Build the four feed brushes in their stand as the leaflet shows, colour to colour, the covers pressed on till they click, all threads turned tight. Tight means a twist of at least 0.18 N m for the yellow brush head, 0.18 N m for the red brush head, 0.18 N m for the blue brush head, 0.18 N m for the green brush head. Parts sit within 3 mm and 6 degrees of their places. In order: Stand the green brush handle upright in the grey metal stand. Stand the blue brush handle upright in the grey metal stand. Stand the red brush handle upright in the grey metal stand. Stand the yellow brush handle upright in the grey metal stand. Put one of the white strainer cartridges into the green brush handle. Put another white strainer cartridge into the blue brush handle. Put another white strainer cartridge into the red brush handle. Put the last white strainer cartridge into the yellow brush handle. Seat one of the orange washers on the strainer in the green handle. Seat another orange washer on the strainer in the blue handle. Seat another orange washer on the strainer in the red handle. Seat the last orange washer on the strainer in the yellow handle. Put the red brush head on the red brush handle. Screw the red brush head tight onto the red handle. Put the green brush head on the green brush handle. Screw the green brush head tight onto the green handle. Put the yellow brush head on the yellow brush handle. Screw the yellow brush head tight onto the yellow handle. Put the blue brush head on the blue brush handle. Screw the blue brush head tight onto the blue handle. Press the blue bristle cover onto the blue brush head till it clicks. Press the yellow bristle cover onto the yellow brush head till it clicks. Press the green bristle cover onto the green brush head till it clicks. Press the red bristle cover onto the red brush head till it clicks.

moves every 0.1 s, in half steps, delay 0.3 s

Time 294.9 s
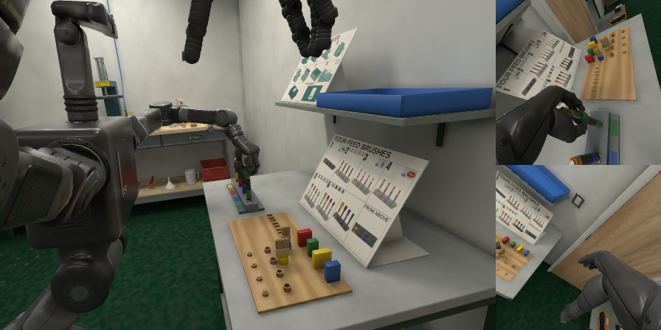C517 R500494316501600500598499520096t515488623i521606624m504606625r487607622l472604602e449510279 L495581490500600500431500572021t515471624i525436626m507435625r490458556l478458551e408525540

L500500500499616499500t502482494i497511496r500499499e596500465
L500500500500616500500
L500498500500614500500e597490449
L500498500501614501500
L499498501501614501500t502482495i499510497
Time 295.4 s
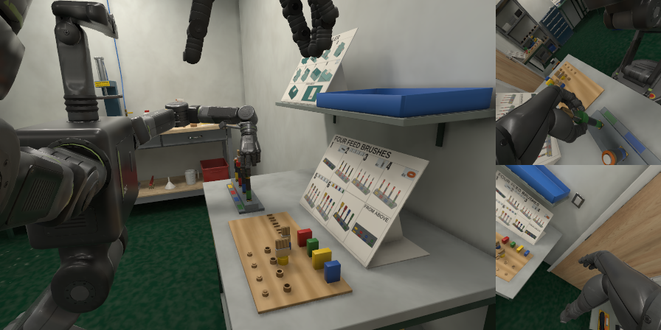C517 R500494316501600500598499520096t515488623i521606624m504606625r487607622l472604602e449510279 L495581490501600500513500599021t515471624i524436626m507435625r490457556l478458551e426527535

L497500500501588501500t501491498i499505499m500504499e558498458
L499498501503546500500t499500500i499500500m500499500
L497498503503514500500t499501500i500499500
Lt499501500i500499500m500498500
Lt500502500i500498500m500498500
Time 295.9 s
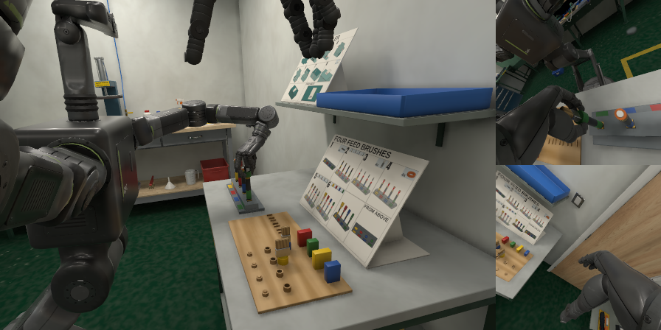C517 R500494316501600500598499520096t515488623i521606624m504606625r487607622l472604602e449510279 L495581490500600499583501555022t516472624i524435626m507435625r490457556l478458551e446526524

Lt500503500i500497500m500497500
Lt500503500i500497500m500497500
hold
Li500498500r500502504l500502504
Lr500501503l500501503
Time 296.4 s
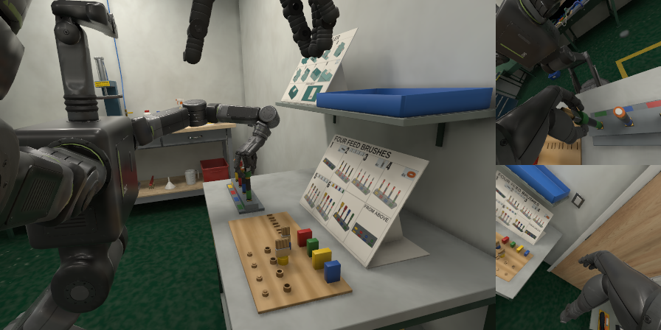C517 R500494316501600500598499520096t515488623i521606624m504606625r487607622l472604602e449510279 L495581490500600500585501553029t515475624i524432626m507431625r490457556l478458551e447525523

L499498501500472500500r500502506l501502506
L499498501501430499500r500501504e457504533
L497498503500396500500l501501504e430502549
L497498503499382499500r500500502
L497498503499380499500r500500502l500500502e403502553
L497498503499380499500r500500502
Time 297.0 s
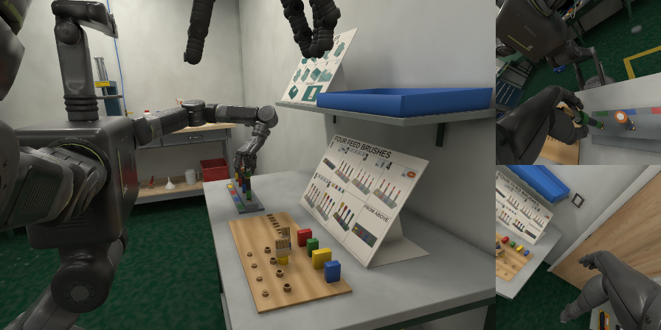C517 R500494316501600500598499520096t515488623i521606624m504606625r487607622l472604602e449510279 L495581490500600500573500568032t515477624i524429626m507430625r490460562l479461557e444526526

L499498501500380500500r500500502e399498541
L499496499499384499500
L499496499499392499500
L499498499499402499500
L500498500500408497500e451494508
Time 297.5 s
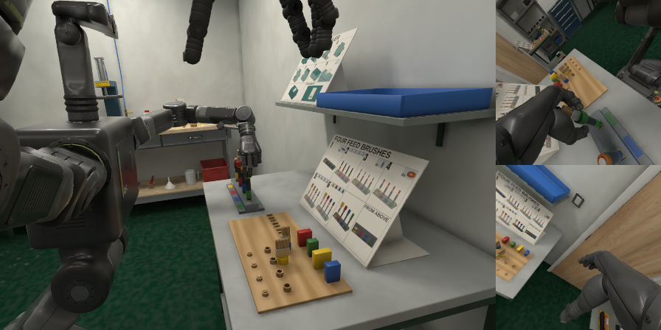C517 R500494316501600500598499520096t515488623i521606624m504606625r487607622l472604602e449510279 L495581491499600501482499598032t515477624i524429626m507430625r490460565l479461560e421526537

L500498500501412499500
L499498499500414500500
L499500499500414500500
L500500500500410500500e518502498
L503498500500406500500
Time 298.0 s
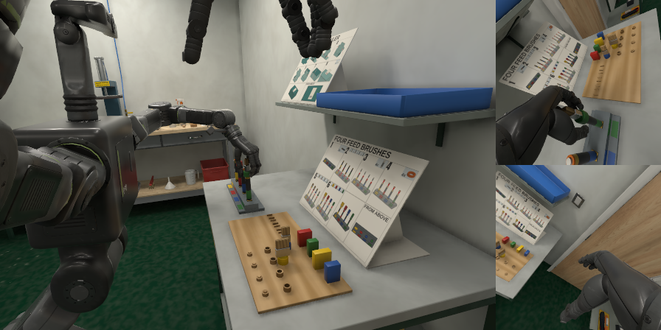C517 R500494316501600500598499520096t515488623i521606624m504606625r487607622l472604602e449510279 L495581490500600501415500553032t515477624i524429626m507430625r490460566l479461560e407525540

L503498500500400500500
L503498500500392500500
L501500501500384500500e604462459
L501500501501380501500
L501498501501380501500
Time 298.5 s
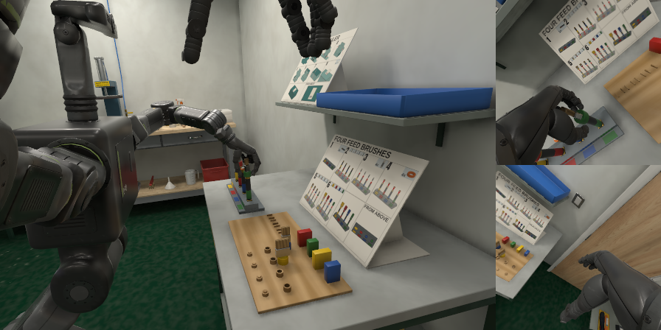C517 R500494316501600500598499520096t515488623i521606624m504606625r487607622l472604602e449510279 L494581490499600500402499480032t515477624i524429626m507430625r490460566l479461560e412524539

L500498500501380501500e605476435
L499500501501380501500e591462430
L499500501501380504500e578446423
L497500500500380503500e564450426
L499498501500380503500e552464436
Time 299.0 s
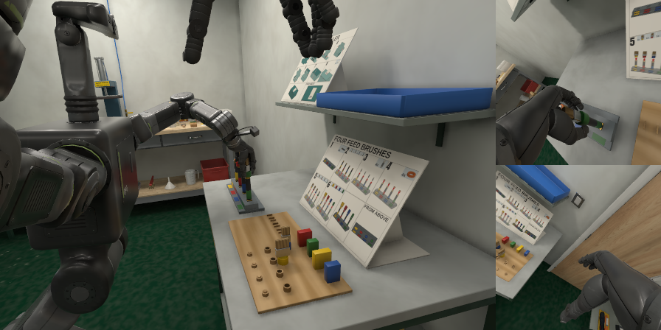C517 R500494316501600500598499520096t515488623i521606624m504606625r487607622l472604602e449510279 L495581490501600499462499407032t515477624i524429626m507430625r490460566l479461560e437517528

L499496501500396503500t500495500i500507500m500505500e535470450
L497498500500424503500e523450445
L499498501500456500500t500495500i500507499m500505500e511438446
Lt499500500i500502499m500505500
L499498501499494499500m500505500
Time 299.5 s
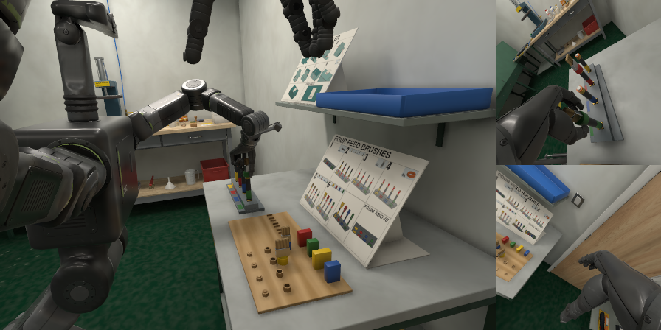C517 R500494316501600500598499520096t515488623i521606624m504606625r487607622l472604602e449510279 L495581490500600500556500417030t515476624i524431626m507431625r490460566l479461560e451507513

L497498503t501494498i499503499m500501499
Lt502485496i499506499m499503498r500500498l500500498
Lt502482495i499507498m499505497r500500497l501500497
Lt502485496i499508498
Lm500507497r500500497l501499497
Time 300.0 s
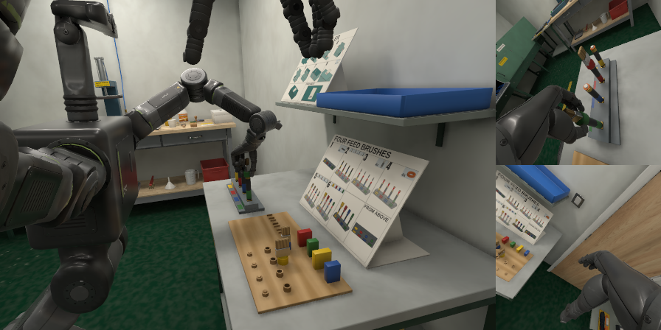C517 R500494316501600500598499520096t515488623i521606624m504606625r487607622l472604602e449510279 L495581490500600500571500430024t514475625i524436625m507436626r490460566l479461560e453499506

Li499509498r500500497
L499498501500508500500t502484496l500500498
L499498501500522500500r500500497l500500498
L500498500500550500500l500500498e489484500
L497498500500582500500t502483495i498509497m500507497r500499497l500499498
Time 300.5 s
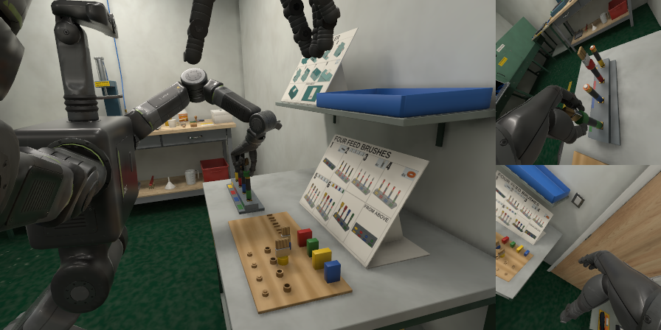C517 R500494316501600500598499520096t515488623i521606624m504606625r487607622l472604602e449510279 L495581490500600500571500430021t515472624i524436625m506436625r490460561l479460555e453499506

L497498500500608500500l500499498e462494539
L496498501500616500500t501482495i498510497m500508497e451526570
L497498503500618500500t501480494i498511497r499499499l500499499e440542584
R499498504499500501500 L499500501499620499500l500499499e426554590
L499498501499618499500r499499499e412554587
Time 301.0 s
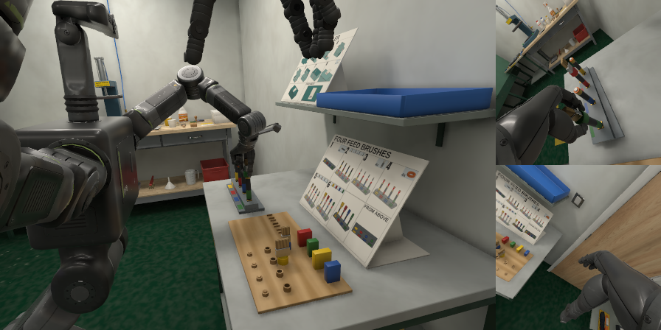C517 R500494316501600500598499520096t515488623i521606624m504606625r487607622l472604602e449510279 L495581490500600500528500404021t515472624i524436626m506436625r491459557l479460552e449497509

L499498501499620499500i498511496r500498499e399562583
L499498501500618500500e391568578
L499498501500618500500
L499498504499614499500
L500498503499604499500
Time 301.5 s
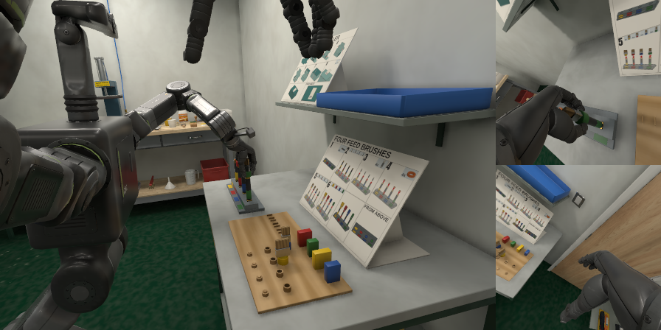C517 R500494316500600500598500520096t515488623i521606624m504606625r487607622l472604602e449510279 L495581490499600500434499425021t515472624i524436626m506436625r490458556l478458551e430509529

L500498503499596499500e442526516
L501500501497590500500
L501498501497586500500
L501498501497582500500e499524504
L501498501499584499500
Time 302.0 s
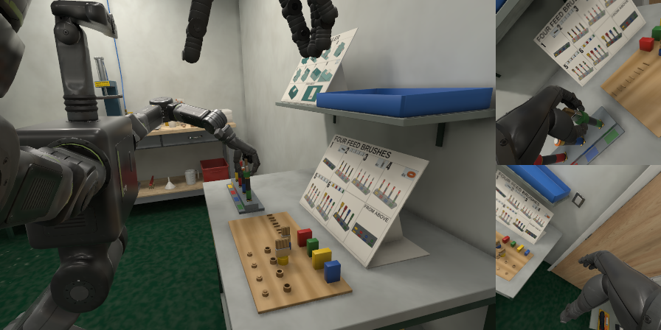C517 R500494316500600500598500520096t515488623i521606624m504606625r487607622l472604602e449510279 L494581490499600501400499506021t515472624i524436625m506436625r490457556l478458551e409521539

L501500501499586499500
L501498501500592500500
L500498500500602500500
L500498500500610500500
L500498500499616501500e592498469
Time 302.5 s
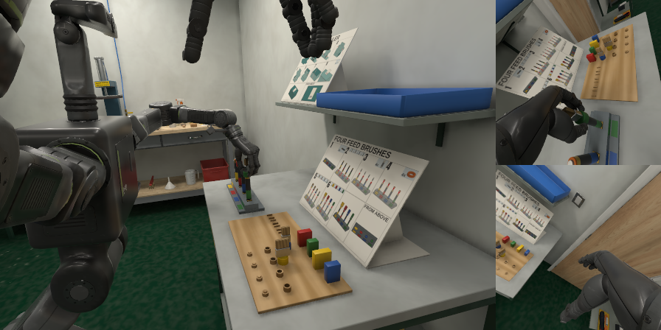C517 R500494316500600500598500520096t515488623i521606624m504606625r487607622l472604602e449510279 L495581490500600500428500570021t515472624i524436625m506436625r490457556l478458551e409525540

L500498500499618501500
L500498500500620500500t500481494
L500500500500622500500e598496445
R497498500 L499498501501620499500
L499498501503606500500t500487497i499507498m500506498
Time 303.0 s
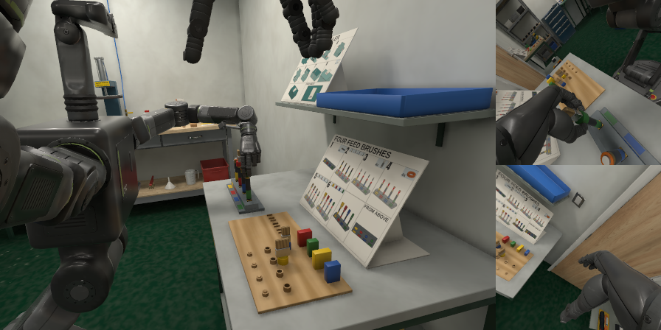C517 R500494316500600500598500520096t515488623i521606624m504606625r487607622l472604602e449510279 L495581490500600500511500599021t515472624i524436625m506436625r490457556l478458551e428526535

L499498501503564500500t500497500i500502500m500501500
L499498501501528501500t500501500i500499500m500499500
L497498503t500501500i500498500m500498500
Lt500501500i500498500m500498500
Lt500502500i500498500m500498500
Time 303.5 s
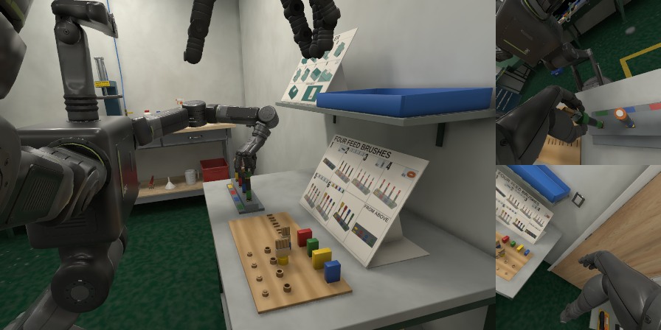C517 R500494316500600500598500520096t515488623i521606624m504606625r487607622l472604602e449510279 L495581490500600499583500555022t515473625i524436625m506436625r490457556l478458551e446526524

Lt500504500i500496500m500496500r500501502l500501501
Lt500503500r500504504l501503503
Li499497500r500501505l501502505
Lm500499500r500501503l500501503
L499498501501486499500r500499504l500500502e492494506
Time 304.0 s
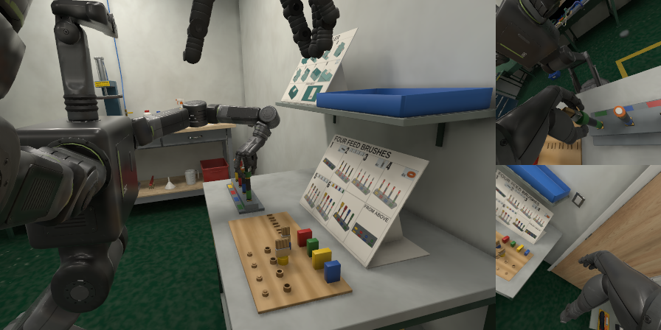C517 R500494316500600500598500520096t515488623i521606624m504606625r487607622l472604602e449510279 L495581490500600499585501553031t515477625i524431626m506431625r490458557l478459552e447526523

L499500501501446499500r500500504l500500502
L499500501500406500500e442498542
L497500503500384500500r500500502l500500502
L497498503500380500500
L496496501499380499500r500501501l501500502e400500551
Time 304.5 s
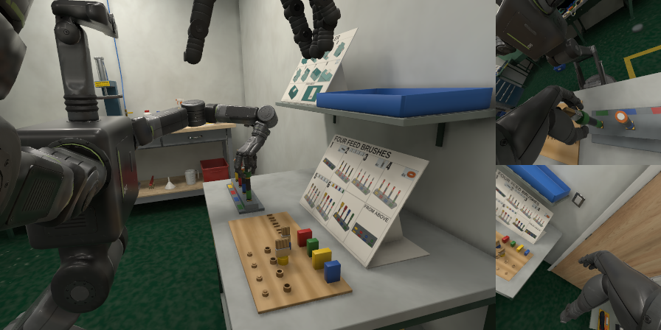C517 R500494316500600500598500520096t515488623i521606624m504606625r487607622l472604602e449510279 L495581490500600501572499570033t515478625i523429626m506429625r490459564l478461557e445526525

L497496500499378499500r500501501
L497496500499382499500
L497500500499388499500
L500498500499396499500e428496516
L500498500499406499500
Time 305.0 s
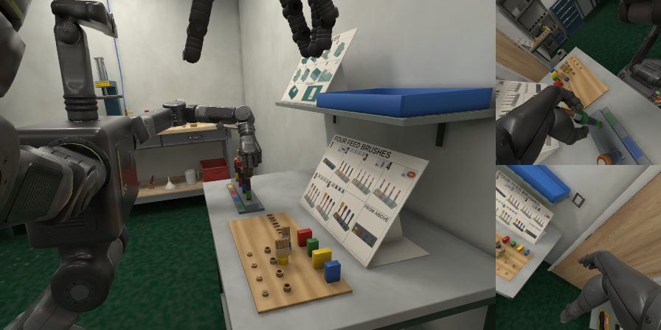C517 R500494316500600500598500520096t515488623i521606624m504606625r487607622l472604602e449510279 L495581490499600501480499598033t515478625i523429626m506429625r490460566l479461559e423526536

L501496499500414497500
L499500499499418499500
L499498499500418500500
L500498500500414500500e508504500
L503498500501410499500
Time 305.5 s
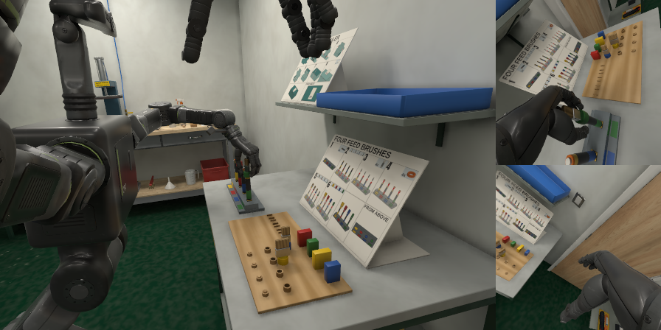C517 R500494316500600500598500520096t515488623i521606624m504606625r487607622l472604602e449510279 L495581490500600500415500552033t515478625i523429626m506429625r490460566l479461559e408525540

L503500500500404500500
L503498500500396500500
L500500500500386500500e597464466
L500500500500380500500
L501498501501380501500
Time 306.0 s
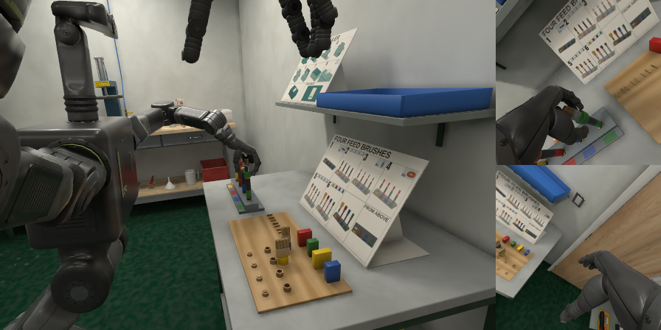C517 R500494316500600500598500520096t515488623i521606624m504606625r487607622l472604602e449510279 L495581490500600500402500480033t515478625i523429626m506429625r490460566l479461559e411525540

L501500501501378501500e611478438
L500500500503380503500e601464428
L500500500501378504500e584448426
L497498500500378503500e570444423
L499498501500378503500e554456433
